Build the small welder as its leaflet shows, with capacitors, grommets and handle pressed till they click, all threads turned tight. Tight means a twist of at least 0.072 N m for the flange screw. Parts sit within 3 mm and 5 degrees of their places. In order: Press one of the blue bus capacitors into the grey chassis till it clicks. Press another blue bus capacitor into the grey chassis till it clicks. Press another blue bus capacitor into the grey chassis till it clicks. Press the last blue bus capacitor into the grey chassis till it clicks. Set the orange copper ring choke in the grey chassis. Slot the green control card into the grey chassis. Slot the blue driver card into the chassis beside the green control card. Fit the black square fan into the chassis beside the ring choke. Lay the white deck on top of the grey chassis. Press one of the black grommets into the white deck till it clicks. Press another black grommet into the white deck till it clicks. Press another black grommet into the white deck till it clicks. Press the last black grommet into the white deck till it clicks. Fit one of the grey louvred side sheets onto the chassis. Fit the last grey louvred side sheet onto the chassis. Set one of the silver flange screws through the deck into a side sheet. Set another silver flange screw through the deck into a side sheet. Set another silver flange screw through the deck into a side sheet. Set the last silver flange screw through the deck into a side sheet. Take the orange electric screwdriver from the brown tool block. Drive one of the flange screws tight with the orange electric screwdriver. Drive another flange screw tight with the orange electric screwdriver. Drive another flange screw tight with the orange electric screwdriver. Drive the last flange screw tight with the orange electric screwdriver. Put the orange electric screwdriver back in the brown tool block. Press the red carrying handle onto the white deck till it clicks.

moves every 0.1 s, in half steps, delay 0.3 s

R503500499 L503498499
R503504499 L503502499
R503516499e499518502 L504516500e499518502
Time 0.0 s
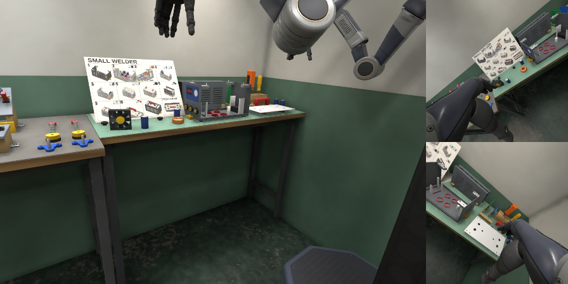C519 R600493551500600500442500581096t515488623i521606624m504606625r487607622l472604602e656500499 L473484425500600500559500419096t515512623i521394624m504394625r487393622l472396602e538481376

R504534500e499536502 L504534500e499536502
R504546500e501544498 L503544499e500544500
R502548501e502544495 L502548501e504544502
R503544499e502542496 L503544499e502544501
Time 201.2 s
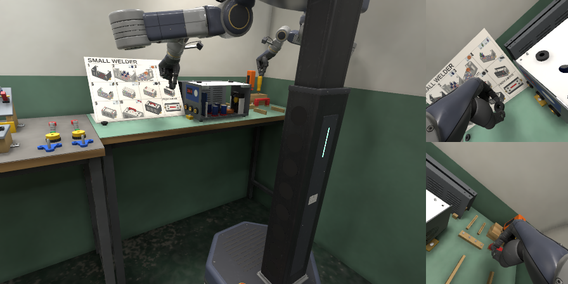C519 R567517601500600500446500584000t512538623i519547624m507544568r490541560l479540555e654482554 L459526521500600500547500412011t515471624i515435625m507455562r490457556l478458551e439484424

L583448535500514500500e484464599
Ri500503500 L585448536501514498500e493464603
L575472532501512498500e499476588
Rt502502499 L557516525500510500500e506498567
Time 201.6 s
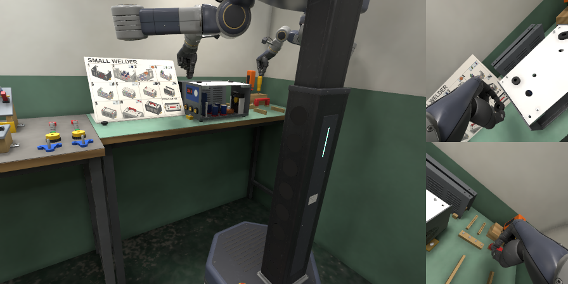C519 R567516601500600500446500584000t512538623i519547624m507544568r490541560l479540555e654482554 L478514530499600500537500407011t515471624i515435625m507455562r490457556l478458551e434476445

L533542513500506500500
L514544503
L501532498
L499522497
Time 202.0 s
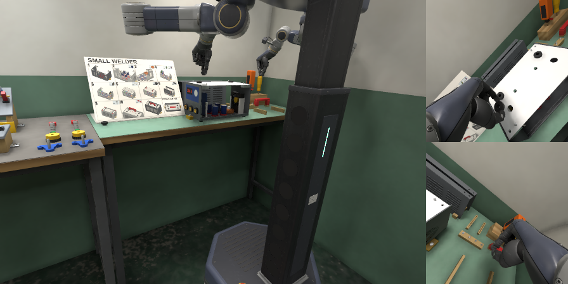C519 R567517601500600500446500584000t512538623i519547624m507544568r490541560l479540555e654482554 L488516535500600500531500405011t515471624i515435625m507455562r490457556l478458551e435475460

L499512497
L501506498
hold
hold
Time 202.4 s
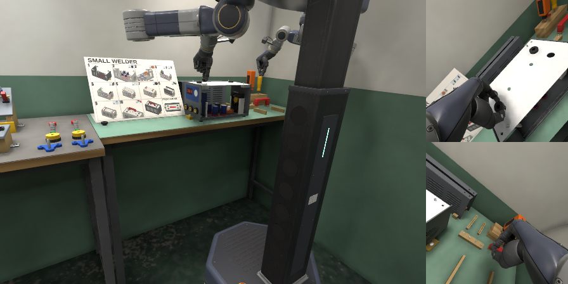C519 R567516601500600500446500584000t512538623i519547624m507544568r490541560l479540555e654482554 L488522535500600500531500405011t515471624i515435625m507455562r490457556l478458551e435478460

hold
hold
L499500497
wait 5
R499498497 L500500496
hold
R500498496
hold
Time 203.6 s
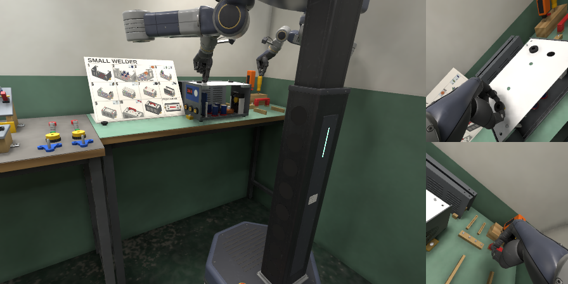C519 R567517601500600500446500584000t512538623i519547624m507544568r490541560l479540555e654482554 L488522535500600500531500405011t515471624i515435625m507455562r490457556l478458551e435479460

hold
hold
L500500500
L500502500
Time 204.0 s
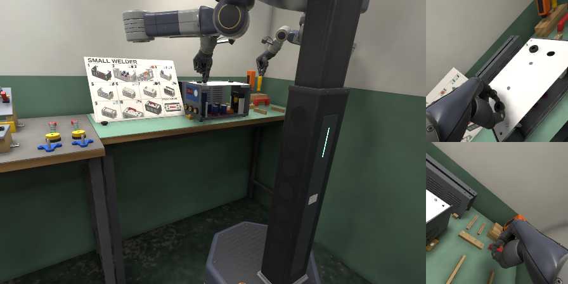C519 R566516601500600500446500584000t512538623i519547624m507544568r490541560l479540555e654482554 L488523535500600500531500405011t515471624i515435625m507455562r490457556l478458551e435479460

L500504500
L499506497
L499508497
L501506496
L501504498t502489497i502510497
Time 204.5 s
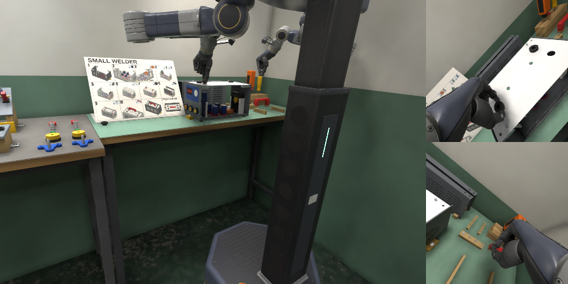C519 R566516601500600500446500584000t512538623i519547624m507544568r490541560l479540555e654482554 L488524535500600500531500405011t515471624i515435625m507455562r490457556l478458551e435479460

L501502498t501496499i501503499
Lt500501500i500499500
Lt500502500i500498500
Lt500503500i500497500
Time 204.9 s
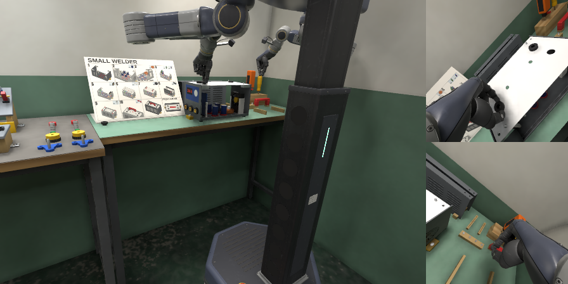C519 R566516601500600500446500584000t512538623i519547624m507544568r490541560l479540555e654482554 L488525535500600500531500405012t515472624i515434625m507455562r490457556l478458551e435480460

Lt500504500i500497500
hold
Li500498500m500501505r500502504l500502504
Lm500501506l500501503
Lm499499507r500502507l501502506
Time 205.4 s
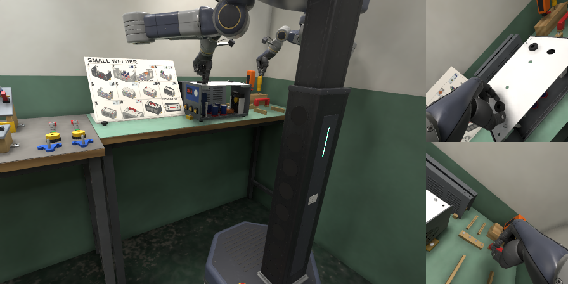C519 R566516601500600500446500584000t512538623i519547624m507544568r490541560l479540555e654482554 L488525535500600500531500405017t515476624i515431625m507455562r490457556l478458551e435480460

Lm499500506r500500504
Lm500500505r500500503l500500503
Lm500501504r500500502l500500502
Lm500500502r500500502
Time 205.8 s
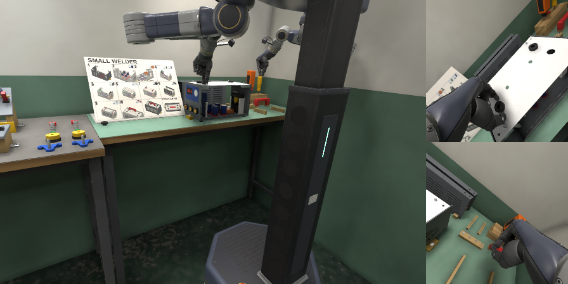C519 R566516601500600500446500584000t512538623i519547624m507544568r490541560l479540555e654482554 L488525535500600500531500405019t515477624i515429625m506456570r490459562l479461557e435480460

L499494497r500500502
L499486497m500500501l501500501
L501482498r500501501
L501484496r500501501e499488502
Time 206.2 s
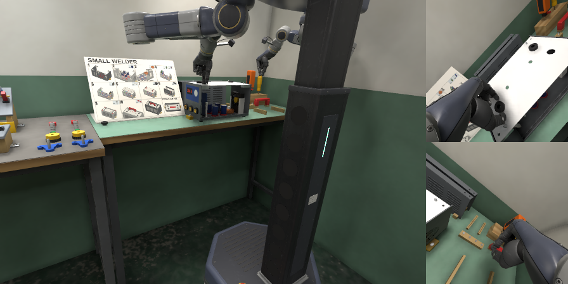C519 R566516601500600500446500584000t512538623i519547624m507544568r490541560l479540555e654482554 L488524535500600500531500405019t515477624i515429625m506457573r490459564l478461559e435480460

L501490498e496488499
hold
hold
hold
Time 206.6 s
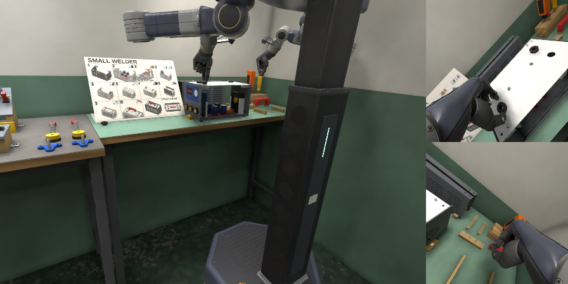C519 R566516601500600500446500584000t512538623i519547624m507544568r490541560l479540555e654482554 L488521535500600500531500405019t515477624i515429625m506457574r490460566l479461559e435477460

Lt500496500i500504500
Lt500495500
L500500496i500504500
Lt500496500i500505500
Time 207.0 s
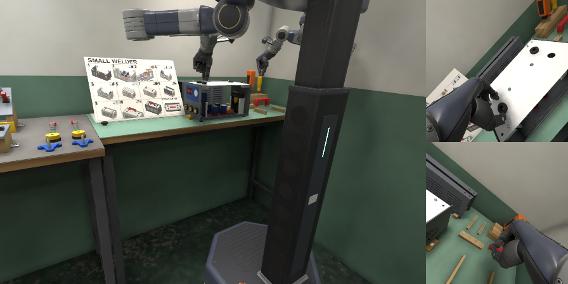C519 R566516601500600500446500584000t512538623i519547624m507544568r490541560l479540555e654482554 L488521535500600500531500405016t515475624i515431625m506457574r490460566l479461559e435477460

Lt500496500
Lt500496500i500505500
Lt500496500i500505500
Lt499496500i500505500
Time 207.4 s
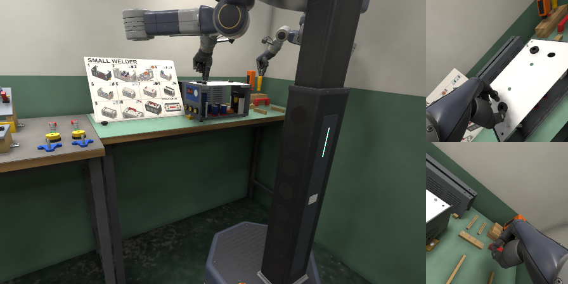C519 R566516601500600500446500584000t512538623i519547624m507544568r490541560l479540555e654482554 L488521535500600500531500405010t515471624i516435625m506457574r490460566l479461559e435477460

Lt499496500i500505500
Lt500496500i501505500
Lt500496500i500505500
Lt500496500i500505500
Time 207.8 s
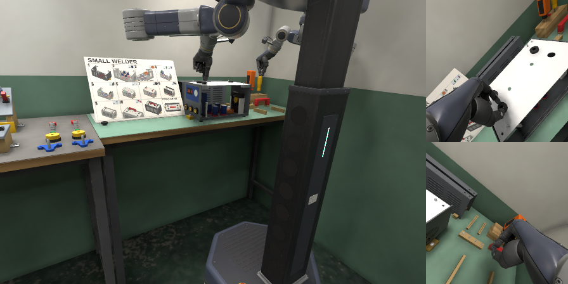C519 R566516601500600500446500584000t512538623i519547624m507544568r490541560l479540555e654482554 L488521535500600500531500405002t515466624i516441626m506457574r490460566l479461559e435477460

Lt500496500i501505500
Lt500496500
Lt500496500
Lt501496499i501506498
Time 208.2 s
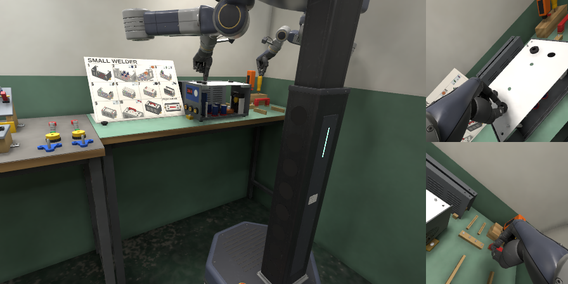C519 R566516601500600500446500584000t512538623i519547624m507544568r490541560l479540555e654482554 L488521535500600500531500405000t515461624i516446626m506457574r490460566l479461559e435477460

L501500498t501491497i502511496m500500497r500500498l500500498
Lr500500497
Lt500495498i500505498m500500497l500500497
L501500496m500500497r500500497
Lt500496498m500500497l500499498
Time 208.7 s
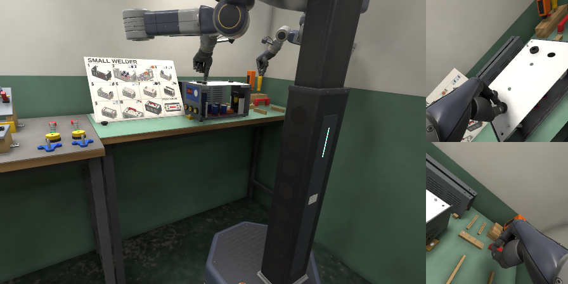C519 R566516601500600500446500584000t512538623i519547624m507544568r490541560l479540555e654482554 L488522535500600500531500405000t515459624i518449625m506457572r490460564l479461558e435477460

Li501504499r500499498l500499498
Lt501496499
hold
L499502497
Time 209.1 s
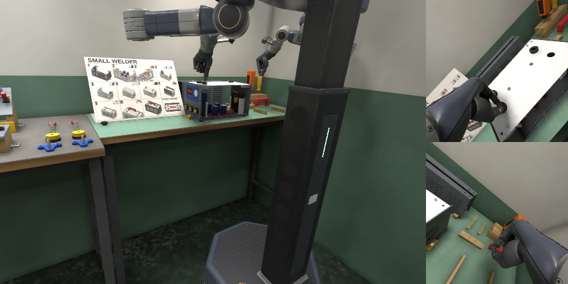C519 R566516601500600500446500584000t512538623i519547625m507544568r490541560l479540555e654482554 L488522535500600500531500405000t515460624i517449625m506457569r490460561l478460555e435477460

L499506497
L500510496t500496498
L499512497
L499514497t501494498i501506498l500500501
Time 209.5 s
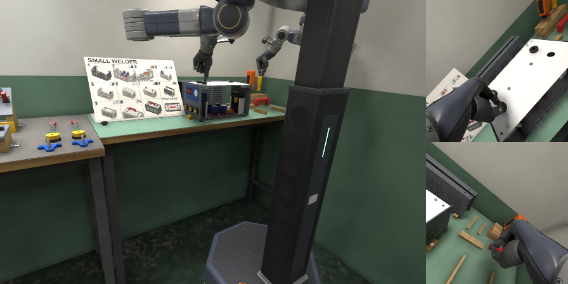C519 R566516601500600500446500584000t512538623i519548625m507544568r490541560l479540555e654482554 L488522535500600500531500405000t515460624i517449626m506457569r490459561l478460555e435478460

L497518497t501488496i502511495m500499499r500499499l501500500
L497524497t502485495i502514494m500500497r500499498l500499498
Ri500502500 L497530497i502514494r500500497
L495534496t502485495i501514494m500500497r499499497
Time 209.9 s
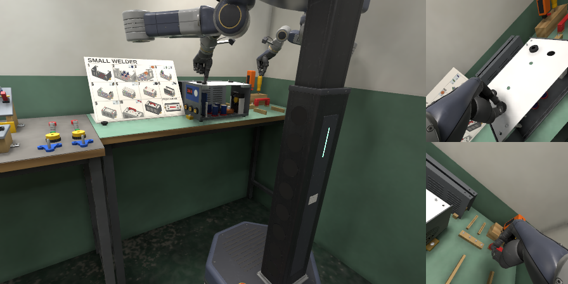C519 R567516601500600500446500584000t512538623i519548625m507544568r490541560l479540555e654482554 L488523535500600501531501405000t515460624i518450625m506456568r490459560l478460555e435479459

Lm500499498l500500498
L496534500m500499498
Li496512495m500499498r500499499
L496534500497500501500r500499499l500499499
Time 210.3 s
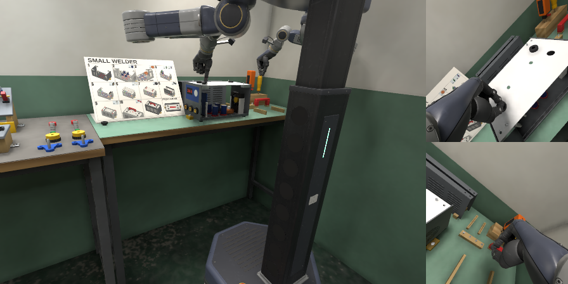C519 R567516600500600500446500584000t512538623i519547624m507544568r490541560l479540555e654482554 L488523534500600502531502405000t516458623i523452625m506456565r490458557l478459552e435479458

L494530500t502487496
L494512500t503495498i501505498m500501502r500501501l501500501
L492488499t502510501i499489501m500501506r500502506l501502506
R496498500 L480472492t501520501i498477501m500501510l501503507e495478481
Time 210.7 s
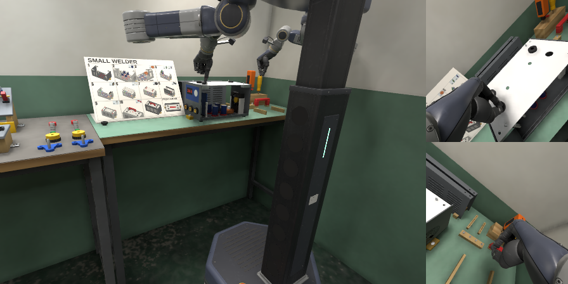C519 R567516600499600500446500584000t512538623i519547624m507544568r490541560l479540555e654482554 L489523535500600502530501405000t513458623i517450625m506455563r490457556l478458551e435480458

L465464480502502501500t502519501i498474501m500500509r500501504l500501504
L443484464502506501500i499484499r500500502l500500502
L421508455500508500500m500500502r500500502l500500502
L408522455500508500500e519520378
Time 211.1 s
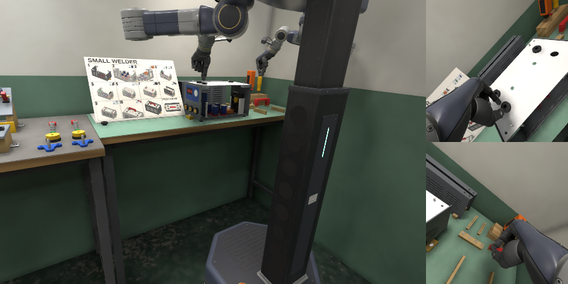C519 R566517602500600500446500584000t512538623i519547624m507544568r490541560l479540555e654482554 L484519534500600500530500405015t515474625i515432626m506456572r490459562l478461557e434476454

L405524458500506500500r500500502e525516383
L407524458500506500500l501500501e532516399
Ri500503500 L409524457500506500500r500500501e535516413
L410524455500508500500r500501501
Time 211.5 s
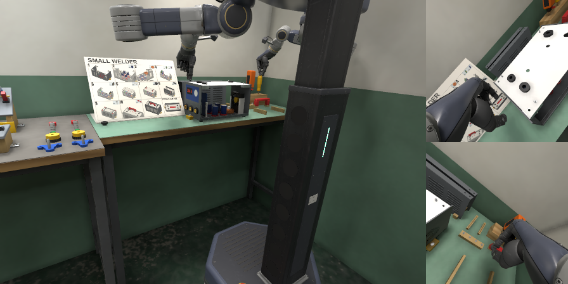C519 R566516601500600500446500584000t512538623i519547624m507544568r490541560l479540555e654482554 L462523523500600500525500403024t515480625i515426625m506456574r490459564l478461559e438480427

L408522455499508502500
L408524457499508502500r500501501
L408524457500508500500e523516470
L409524457500506500500e517512479
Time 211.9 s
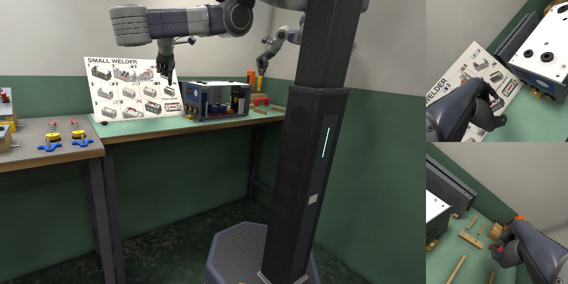C519 R566516601500600500446500584000t512538623i519547624m507544568r490541560l479540555e654482554 L444527515500600500520500402024t515480625i515426625m506456574r490460566l479461559e446484411

L410522455499506502500e512512487
L410522455501508503500e508518497
L409522457501508503500e501520507
L408524457500508500500e494514515
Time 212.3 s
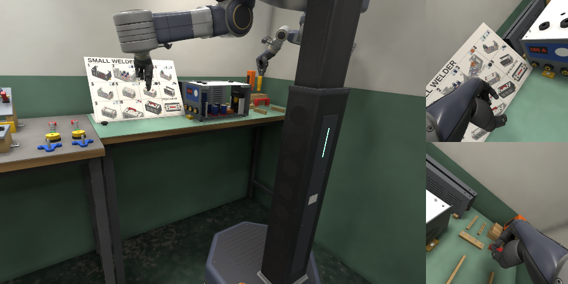C519 R566516601500600500446500584000t512538623i519547624m507544568r490541560l479540555e654482554 L424533505501600500515500401024t515480625i515426625m506456574r490460566l479461559e450488406

L409524457500508500500e489512522
L409522457499506502500e484508528
L413528459499506502500e480506535
L430548465499506502500
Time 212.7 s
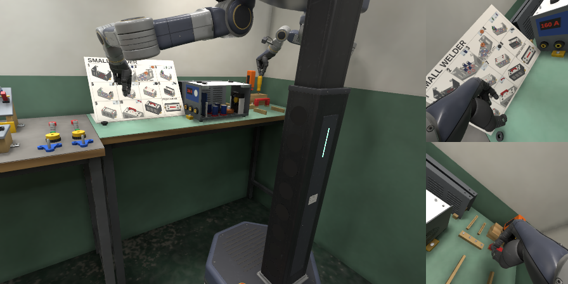C519 R566516601500600500446500584000t512538623i519547624m507544568r490541560l479540555e654482554 L403538496501600501509501400024t515480625i515426625m506456574r490460566l479461559e449491409

L450568475499504502500
L474576485
L494572493
L503550499e503518510
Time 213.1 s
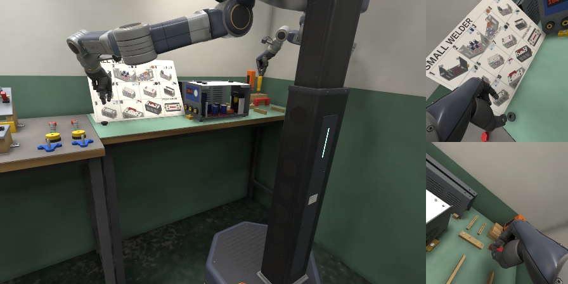C519 R566516601500600500446500584000t512538623i519547624m507544568r490541560l479540555e654482554 L387549489500600501505501400024t515480625i515426625m506456574r490460566l479461559e446495416

Rt501502499 L503526499
L501508498
hold
Ri500503501
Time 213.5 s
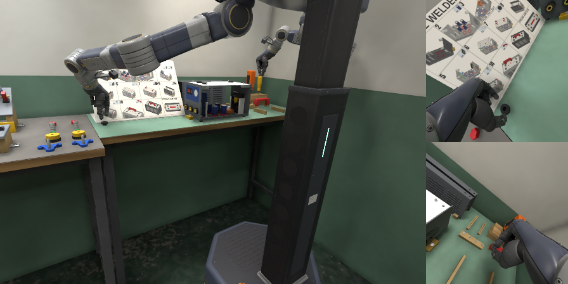C519 R566516601500600500446500584000t512537623i519547624m507544568r490541560l479540555e654482554 L386561488500600500505500400024t515480625i515426625m506456574r490460566l479461559e447500419

L503498499
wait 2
Rt502504499i501500499r500500501
Rt502510497i501494497m500500499r499500500
Rt502509497i501495497m500500497r500501497l500500498 L502498501
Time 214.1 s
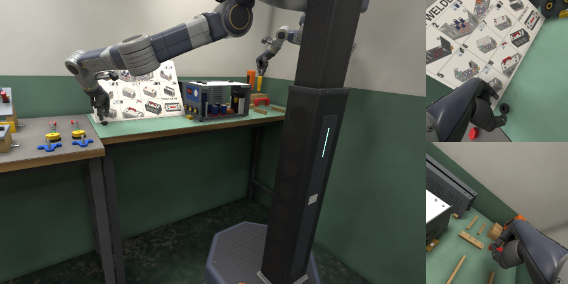C519 R566516601500600500446500584000t512538622i519548625m507544568r490541560l479540555e654482554 L386561488500600500505500400024t515480625i515426625m506456574r490460566l479461559e447500419

Rt501501500i499504501
Ri499505501r500500498
Rm500500501r500500501l500500501 L503498499
Rr500499502
Rm500500502 L503502499
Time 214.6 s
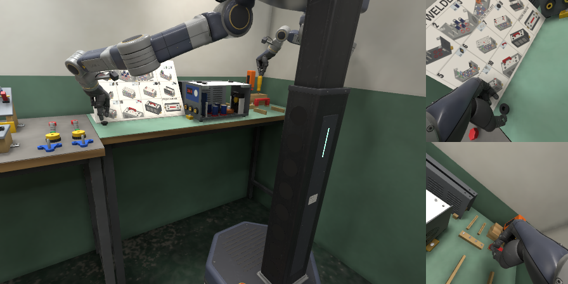C519 R566516601500600500446500584000t511539622i520546624m507544565r490542558l479541553e654482554 L386561488500600500505500400024t515480625i515426625m506456574r490460566l479461559e447500419

L503512497
L504520495
Rm500500501l501500501 L501522496
Rr500500501 L501520498
L503512499
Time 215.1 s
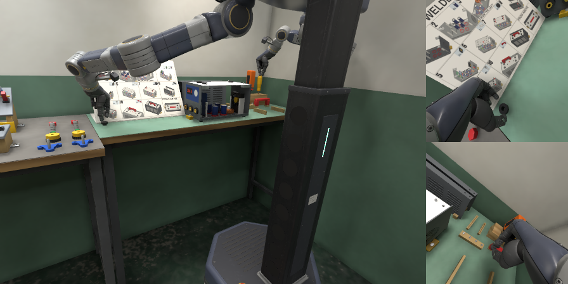C519 R566516601500600500446500584000t512538622i519547624m507544567r490541560l478541554e654482554 L386563488500600500505500400024t515480625i515426625m506456574r490460566l479461559e447501419

Rt502502500
hold
Lt500495500i500503500
Lt500494499i500504500
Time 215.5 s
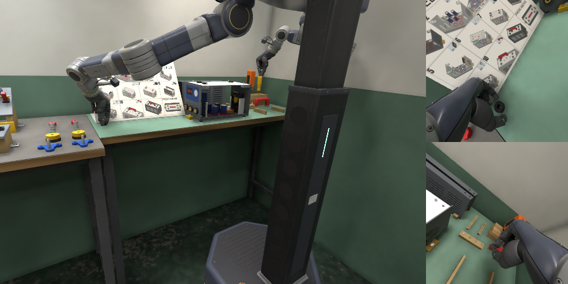C519 R566516601500600500446500584000t512538622i519547624m507544568r490541561l479540555e654482554 L386566488500600500505500400024t515480625i515426625m506456574r490460566l479461559e448503420

hold
Lt500495500i500504500
Li500504500
Li500504500
Lt500496500i500504500
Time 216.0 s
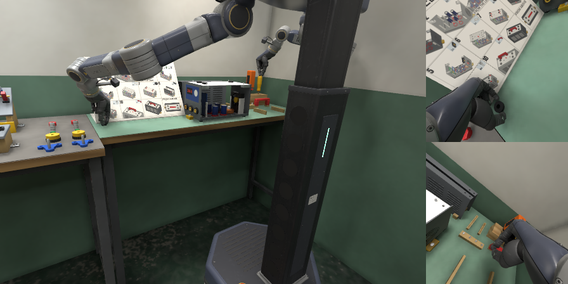C519 R566516601500600500446500584000t512538623i519547624m507544568r490541561l479540555e654482554 L386566488500600500505500400016t515474624i515430625m506456574r490460566l479461559e448503420

Lt500495500i500504500
Lt500497499i500502499
Lt500493498i501507498m500500498r500499498l500500498
Lt500490497i501510497m500500497r500500497
Ll501500497
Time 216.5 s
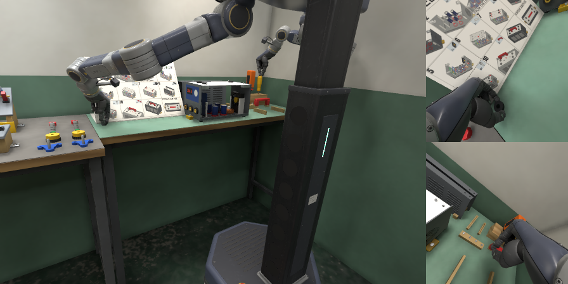C519 R566516601500600500446500584000t512538623i519547624m507544568r490541561l479540555e654482554 L386566488500600500505500400011t516471625i515433626m506456574r490460566l479461559e448503420

L501496498t501490497i501510497m500500497r500500497
L501482498i501511497m500500497r500500497l501500498
Ri500502500 L501462498t501489497m500500497l500500498
L503438499m500500497r500500497l500500498
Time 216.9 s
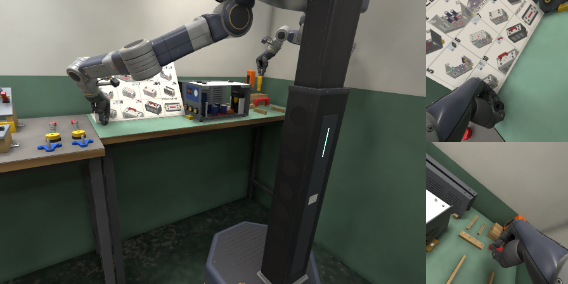C519 R566516601500600500446500584000t512538623i519547625m507544568r490541561l479540555e654482554 L386566488500600500505500400010t515470624i515434625m507456570r490460562l479461556e448503420

L503418499m500500497l500500498e490460483
L504406500i502511497m500500497r500499497l500499498e490452481
L513402505t501488497m500500497l500499498e491452484
L533410515i502512497m500500497r500499498l500499498e497460480
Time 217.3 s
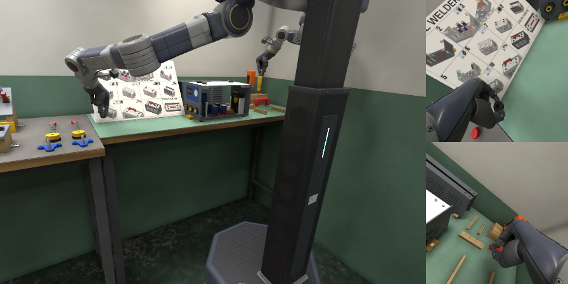C519 R566516601500600500446500584000t512538623i519547624m507544568r490541561l479540555e654482554 L386554488500600500505500400010t515470624i515434625m507456567r490460560l479460554e447497417

L556424527m500499498e503470477
L576448537t502487496i502513496r500499499l500499499e510482476
L586468543m500499499l500499499e510490480
L590480545r499499499e509494484
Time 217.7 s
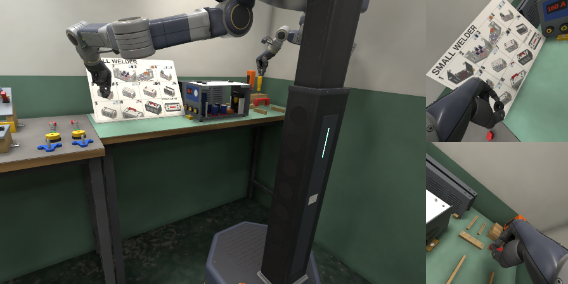C519 R566516601500600500446500584000t512538623i519547624m507544568r490541561l479540555e654482554 L393534491500600500505500400010t515470624i515434625m507456563r490459557l479459552e446489412

L592482545r499499499e504492491
L592482545e499488497
Ri500503500 L592482545e494486504
L592482545e489484511
